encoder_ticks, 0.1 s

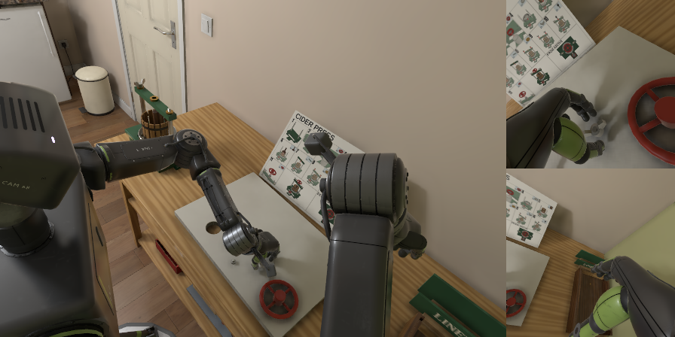R joints 126 46 -83 92 -90 97 -134, 487 -222 463, 0 0 -100, 100 0 0, 96, tips 15 -12 123, 21 106 124, 4 106 125, -13 107 122, -28 104 102. L joints 81 15 -102 99 43 -87 107, 494 18 43, 0 1 -100, -96 -28 0, 39, tips 15 -20 125, 24 -74 125, 6 -74 125, -10 -40 66, -22 -39 59. Torso joints 403. Base. Camera 172 -366 856, 39 63 -67, 90 -42 12
3484,2567,1108,3096,1020,3149,528,96,15,-12,123,21,106,124,4,106,125,-13,107,122,-28,104,102,2971,2223,882,3174,2533,1058,3264,39,15,-20,125,24,-74,125,6,-74,125,-10,-40,66,-22,-39,59,403,0,0,2048

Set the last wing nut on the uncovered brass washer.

3484,2567,1108,3096,1020,3149,528,96,15,-12,123,21,106,124,4,106,125,-13,107,122,-28,104,102,2964,2222,878,3169,2524,1063,3265,39,15,-20,124,24,-73,125,6,-74,125,-10,-40,66,-21,-39,60,403,0,0,2048
